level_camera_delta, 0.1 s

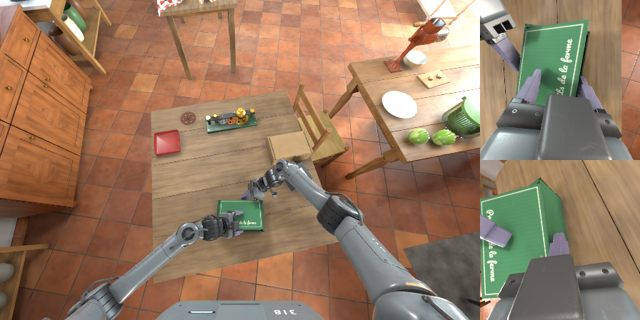R 21 915 150, -64 70 -30, 0 40 92, 0. L -3 863 29, 50 85 15, -1 17 -98, 72. Base. Head 0 69. Camera 986, 0 93 36, 100 0 0

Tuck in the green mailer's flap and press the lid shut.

R500500498499500500500 L500503494494500500520 B500500500 E501500
